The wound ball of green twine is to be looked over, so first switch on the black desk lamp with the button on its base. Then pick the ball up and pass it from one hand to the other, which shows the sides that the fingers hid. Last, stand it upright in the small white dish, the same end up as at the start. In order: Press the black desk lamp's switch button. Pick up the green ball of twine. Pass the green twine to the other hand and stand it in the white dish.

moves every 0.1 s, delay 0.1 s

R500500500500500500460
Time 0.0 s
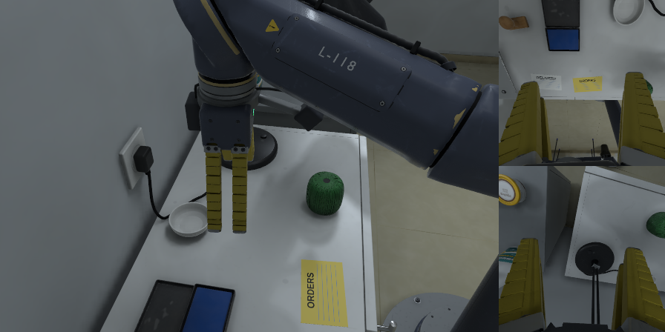C540 R534600469500600500493500400110e578557542 L490595351500600500507500600110e564552311

R497504499498501500460
R493510496494503500460
R488518494490506500500
R485524492487508501460
R483527491485509501460
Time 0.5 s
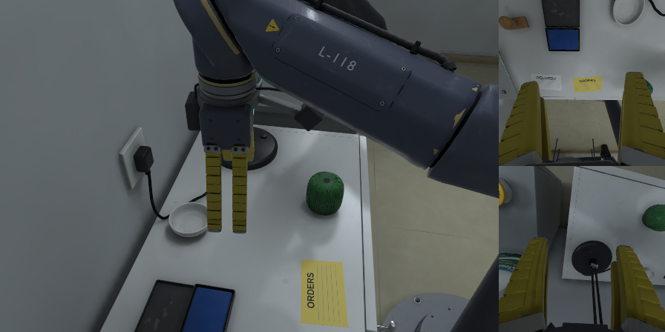C540 R530605467500600490487490401086e579561542 L490594351500600500507500600110e564552311

R482527491485509501460
R482527491485509501460
R482527491484509501460e513532499
R482527491484509501461
R482527491484509501500
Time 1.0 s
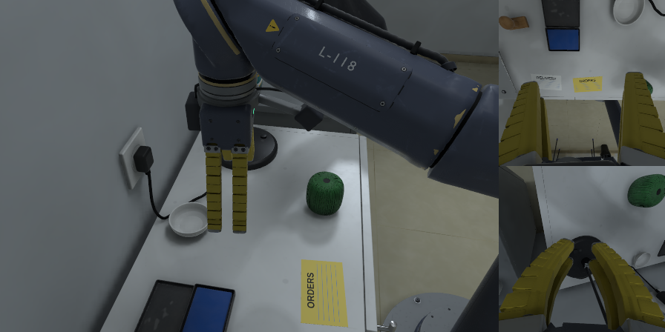C540 R521619463496593465472465411018e585576542 L490594351500600500507500600110e564552311

R481527490485509501500
R481527491485510501500
R481529491485509501500
R480532491486508501500
R481531492489507501500
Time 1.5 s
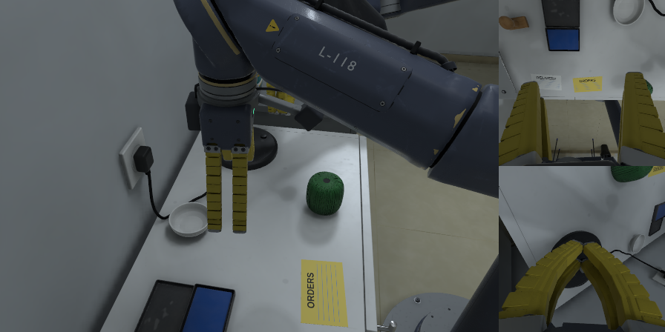C540 R512633458489581443460444428000e590591539 L490594351500600500507500600110e564552311

R484527494492506501500
R490518497
R496508499498501501500
hold
hold
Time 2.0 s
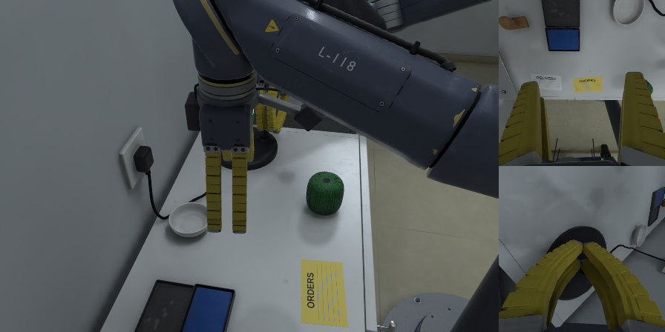C540 R506643456485575436456436437000e592600534 L490595351500600500507500600110e564552311

hold
R500502499
R500504499
R500505498
R500506499
R500506500
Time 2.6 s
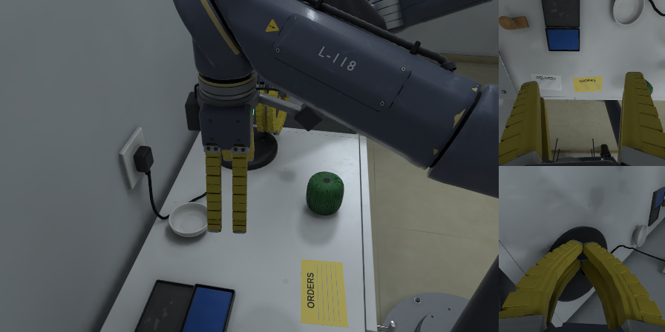C540 R506644456484575436456436437000e592600533 L490595351500600500507500600110e564552311

R500506500
R500506500
R500507500
R500508500e502507496
R500500500e500500500
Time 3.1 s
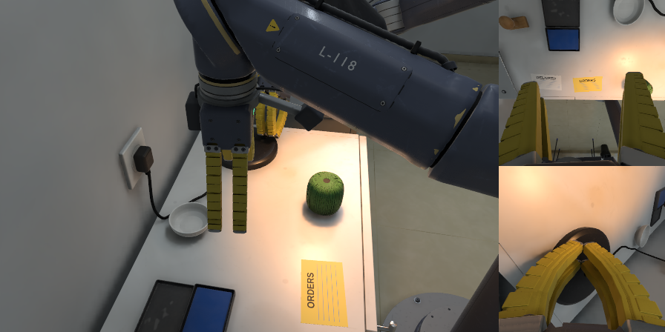C540 R506646456484575435456436437000e592602533 L490594351500600500507500600110e564552311

hold
hold
R500501500
hold
hold
R500490500
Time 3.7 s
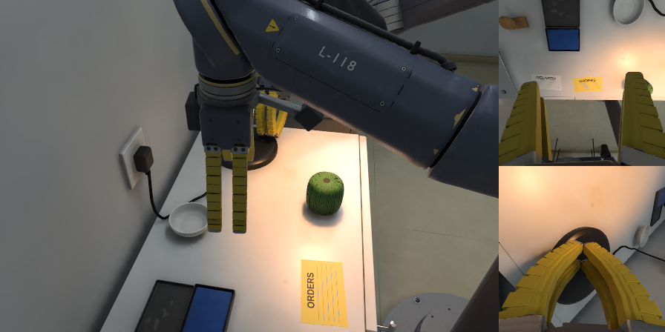C540 R506646456484575436456436437000e592601533 L490594351500600500507500600110e564552311

R501480499500501499540
R506482491497502494540
R512493483495502488540
R515500478493502485540
R516500477492503484540
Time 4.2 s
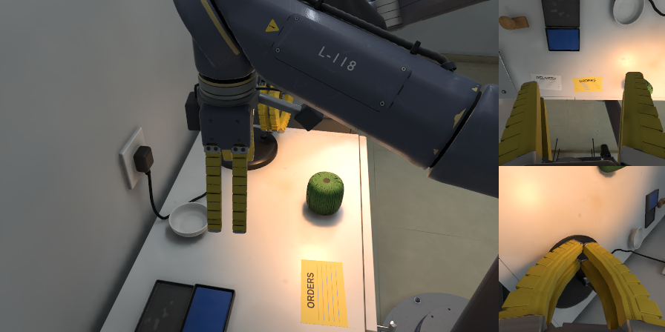C540 R509640451491573433448439441000e591599533 L490595351500600500507500600110e564552311

R517499476492503483540
R516499476492503483540
R515500477492503483540
R515501478492503483540
R514500479493503483540
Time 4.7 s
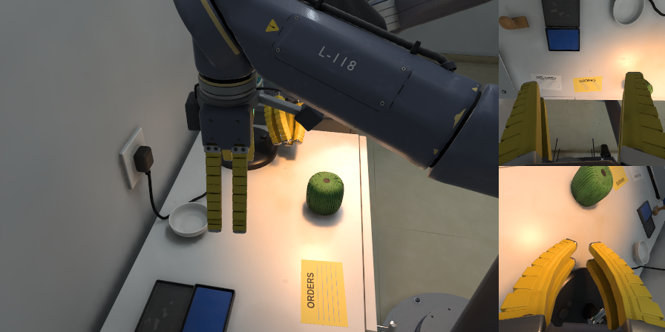C540 R517640439507563423428450452024e588600529 L490594351500600500507500600110e564552311

R513501480493503483540
R512501480492504483540
R512502481492504484540
R511502483493504484539
R510501482492505484500
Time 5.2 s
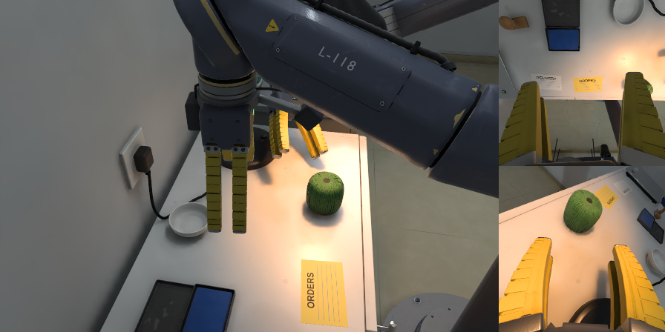C540 R524640429518549415413468463092e587604524 L490594351500600500507500600110e564552311

R510501482492505483500
R510502483492504484500
R509501483493504484500
R509501484493504485500
R507501488494504488500
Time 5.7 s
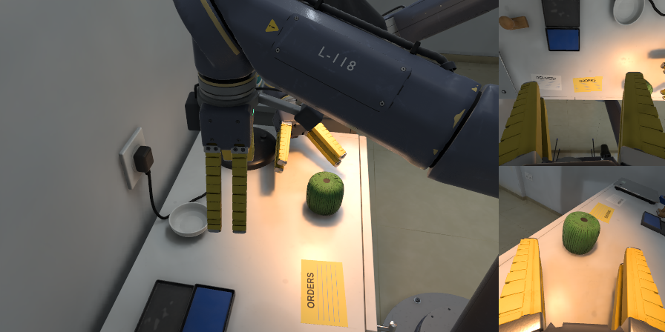C540 R529641420523531408404491473110e588610520 L490595351500600500507500600110e564552311

R506502491496503491500
R503500494498501495500
hold
R500500500
hold
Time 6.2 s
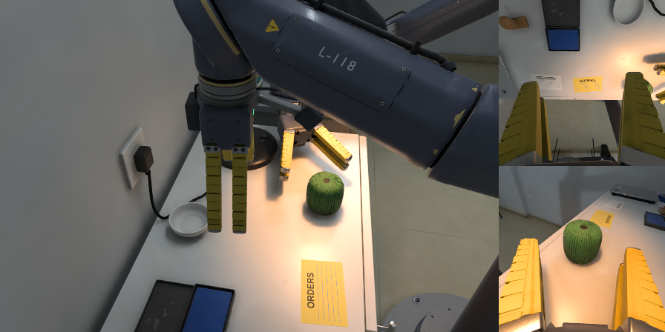C540 R531641416523524406403501476110e589613517 L490595351500600500507500600110e564552311

R500500499
R502503491
R504507482500500501486
R506510475
R507510473499501500500
R506509477
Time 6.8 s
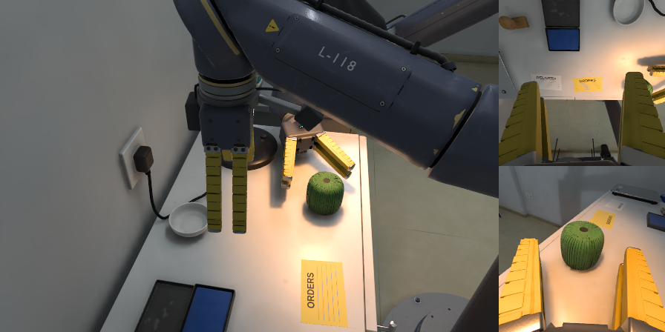C540 R532644410523524406403500476110e589615514 L490595351500600500507500600110e564552311

R504506484
R501503492
hold
hold
R500500500500500500460
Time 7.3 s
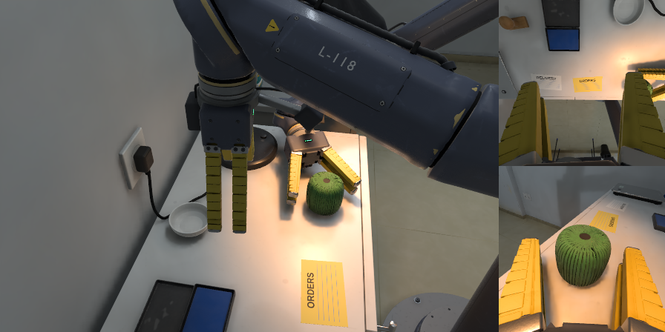C540 R534647403522523405403500477104e589618510 L490594351500600500507500600110e564552311

R500500500500500500460
R500500500500500500460
R500500500500500500460
R500500500500500500490
R500500500500500500490
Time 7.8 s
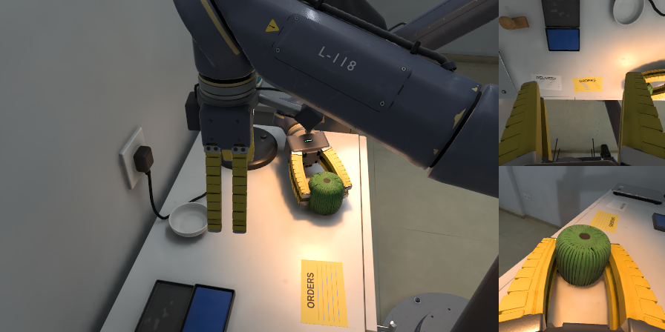C540 R534647403522523405403500477069e589618510 L490595351500600500507500600110e564552311

R500498500500500500490 L500501501500500500476
R500488500 L503505509500500502500
R497477499 L506511519500500505500
R485472493500504501500 L510517528501501507500
R472475487500509500500e491496493 L511520533501501508500
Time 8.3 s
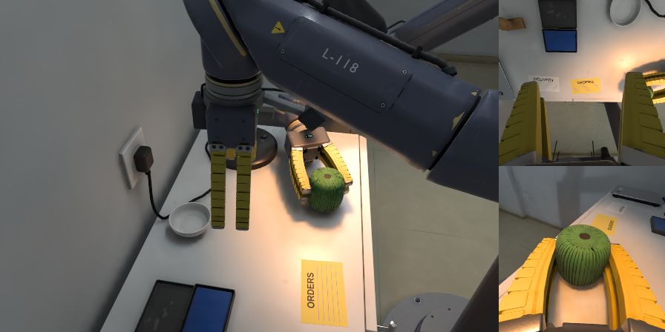C540 R534642403522523405403500477068e588616511 L491597355497600500507501600110e564554310

R462482481499513500500 L512522536501501509500
R457489480500515500500 L512522538501501510500
R456493479500515500500 L512523537502501509500
R458493481500514500500 L512523537502501509500
R466495484500512500500 L512521535501501509500e504526510
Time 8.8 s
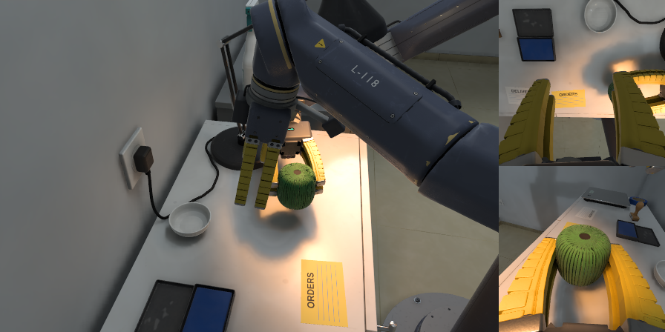C540 R515633394503523403400500497068e582615504 L497608373481598501508500600086e566565311

R474496488500510500500 L512519533501501509500
R486498493 L513513525501501508500
L515508516501501506500
L510503506
R500500501 L504502502501500501500
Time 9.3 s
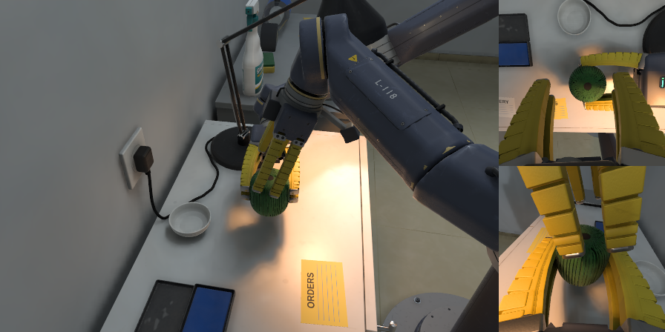C540 R504632389490523403400500510068e579614498 L504616388467594503510500599086e568575314

hold
hold
L499508501
L497518502
L496526502
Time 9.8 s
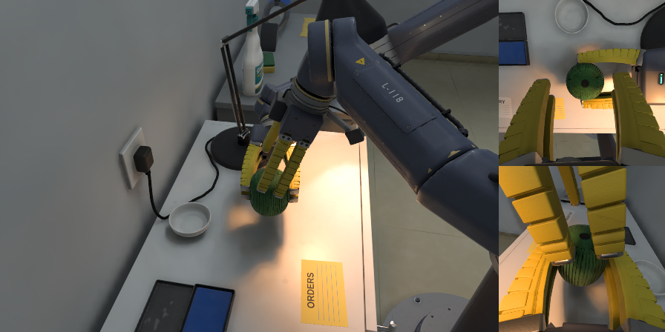C540 R504632389490523403401500510068e579614498 L504617388466594504510499600086e569577313

L496527502
L497523502
L497516502499500501460
L498509501499501501460
L499504501500500500460
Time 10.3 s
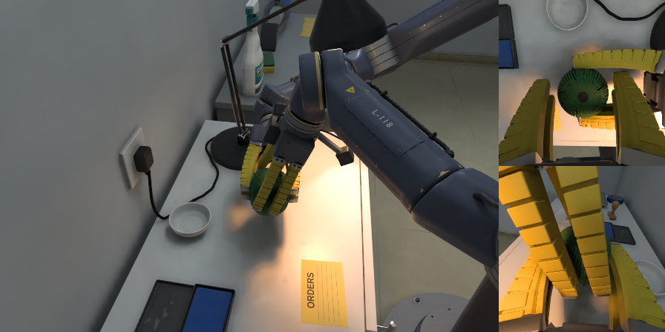C540 R504632389490523403401500510068e579614498 L503629389466594503510500599086e570584316

hold
L500501500500500500500
L500501500500500500460
L500501500500500500490
L499501500500500500490
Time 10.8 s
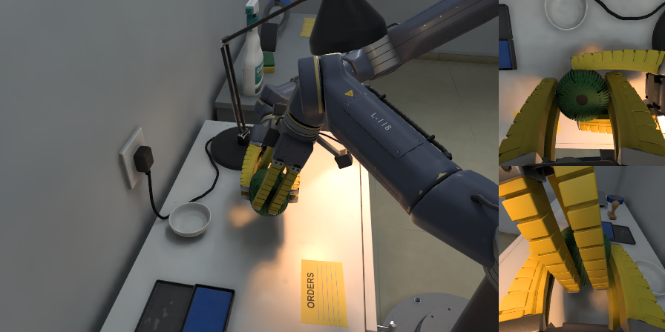C540 R504632389490523403401500510068e579614498 L502630390466594503510500599067e571584317

L499501500500500500490
L500501500500500500490
hold
hold
hold
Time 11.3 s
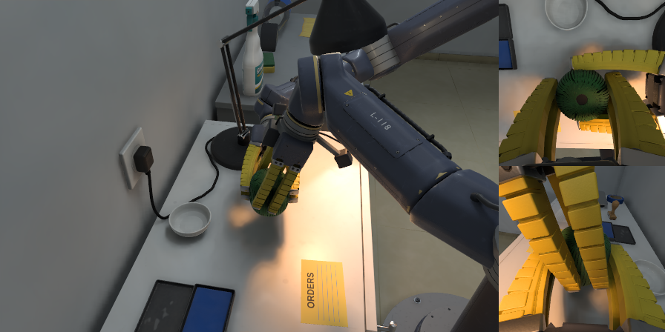C540 R504632389490523403401500510068e579614498 L502630390466594503510500599067e570584317

R500499500500500500528
hold
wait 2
R500501500
hold
hold
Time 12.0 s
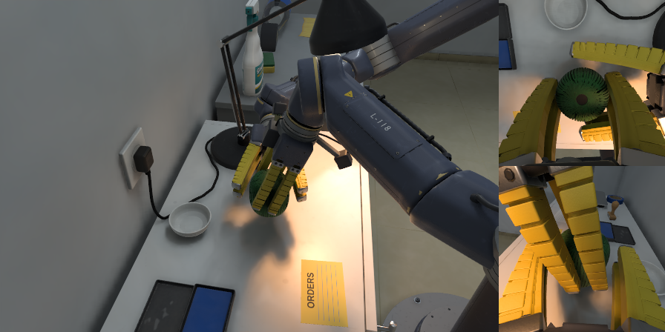C540 R504632389490523403401500510096e579614498 L502631390466594503510500599067e571585317

hold
R501498507
R502494518
R503489531 L494500500
R504486538 L483501499
R504486539 L470502499
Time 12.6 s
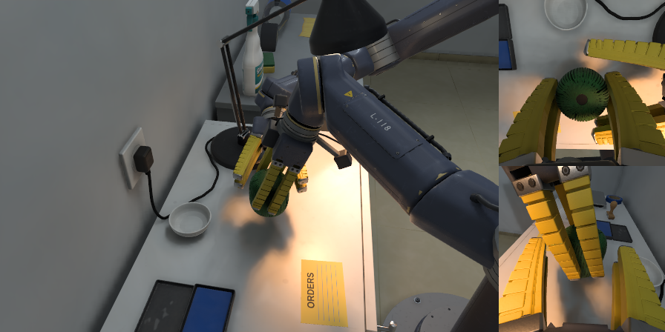C540 R505629395490523403401500510096e580613504 L502631390466594503510500599067e570585317

R503488532 L460503499500500501500
R502491521 L454503499
R501496509 L453504499
R500499502 L454505499
L455506499
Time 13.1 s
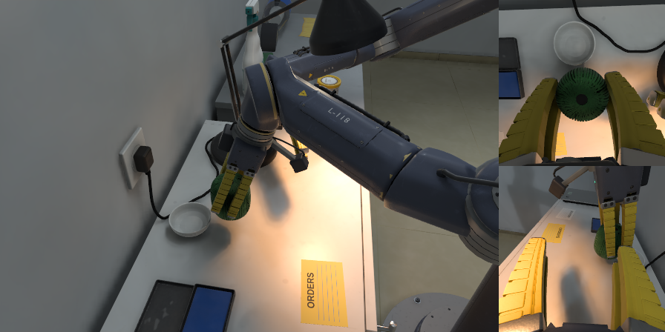C540 R506624409490523403401500510096e584609515 L482632389467594503510500599067e566581330

L461506499
L469505499500500502500
L480503499
L491501500
L497500500
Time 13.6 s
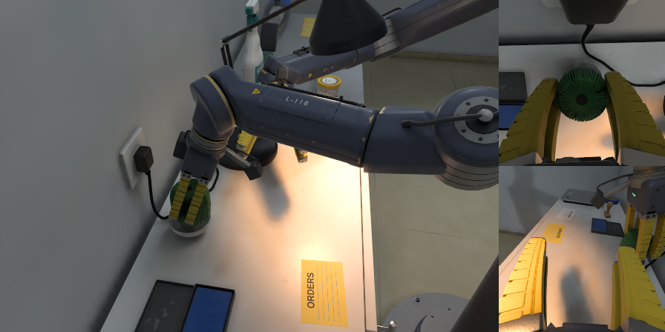C540 R506624409490523403401500510096e584609515 L464635389466594504510500599067e563573351

hold
hold
L500501500
L500503500
L500504500
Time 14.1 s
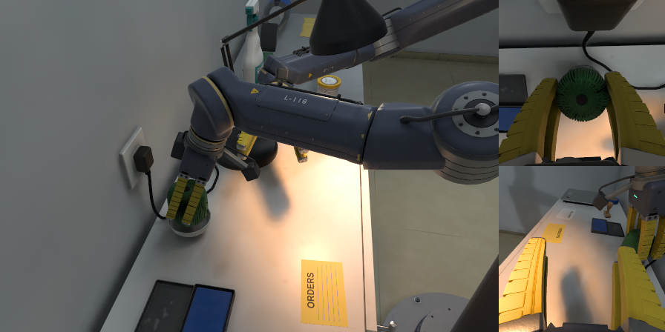C540 R506624409490523403401500510096e584609515 L463636389465594504510500599067e563572352

L500505500
L500505500
L500506500
L500506500
L500506501
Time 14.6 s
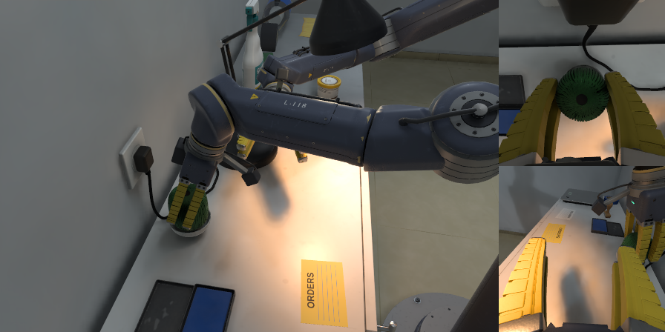C540 R506624409490523403401500510096e584609515 L463639388466594504510500599067e563573353

L500505501
L500505500
L500506499
L500506500
L500506500
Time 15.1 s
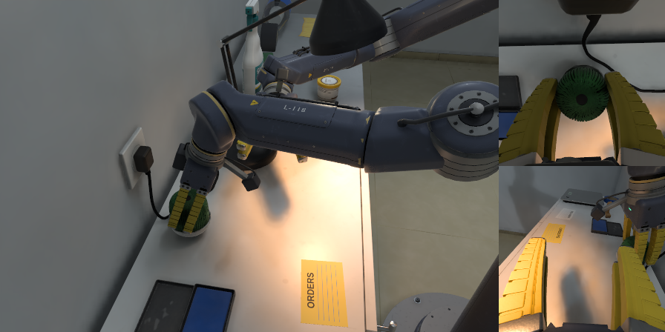C540 R506624409490523403401500510096e584609515 L463642389466594504510500599067e563574355

L500506500
L500500500
hold
hold
hold
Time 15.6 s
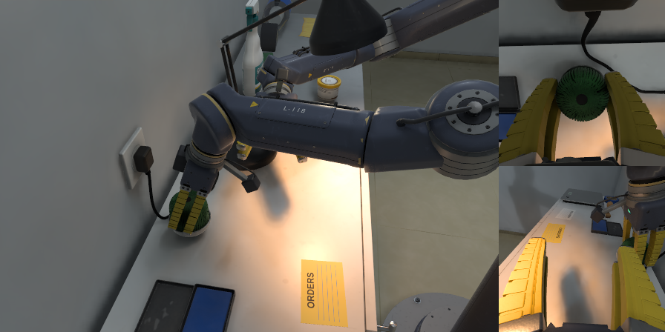C540 R506624409490523403401500510096e584609515 L463643389465594504510500599067e563574356

hold
hold
L500500500500500500523
hold
hold
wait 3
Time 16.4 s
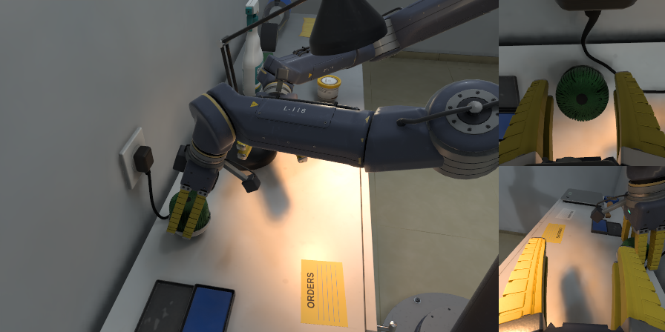C540 R506624409490523403401500510096e584609515 L463643389466594504510500599091e563574356

hold
L500492499
L500480499
L500465499
L500455501
L500450501
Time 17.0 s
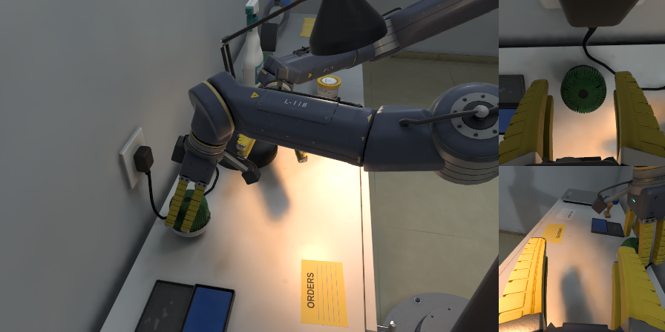C540 R506624409490523403401500510096e584609515 L463635389465594504510500599091e563573352

L500451500
L500457500
L500467500
L500479501
L500491500
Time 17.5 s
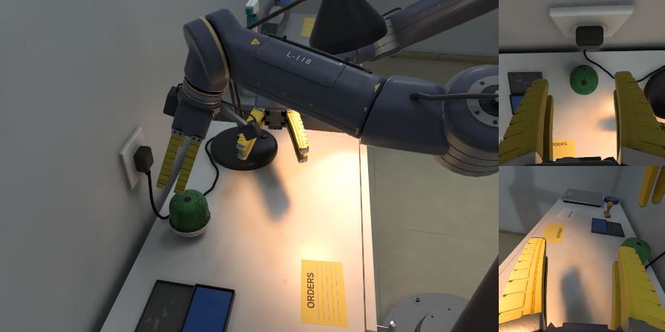C540 R506624409490523403401500510096e584609515 L463612389465594504510500599091e560564347

hold
hold
L500500500
hold
hold
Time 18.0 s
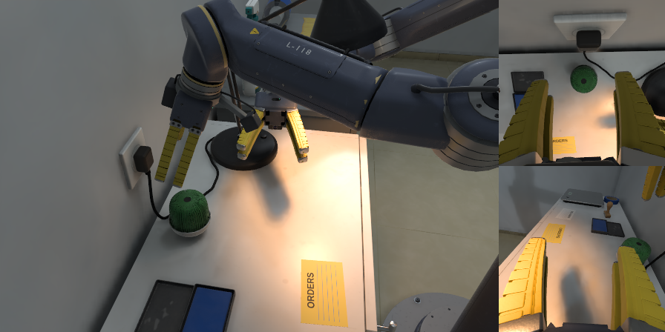C540 R506624409490523403401500510096e584609515 L463610389466594504510500599091e560563347

hold
hold
hold
hold
hold
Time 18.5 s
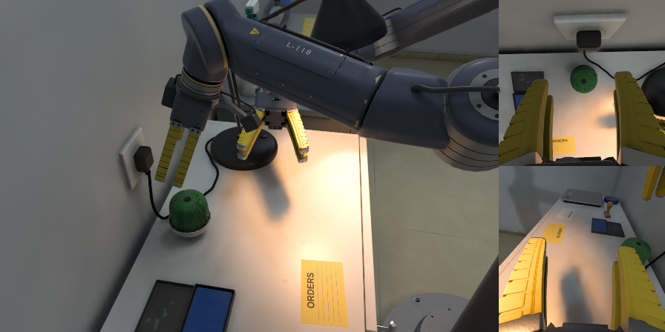C540 R506624409490523403401500510096e584609515 L463610389466594504510500599091e560563347

done
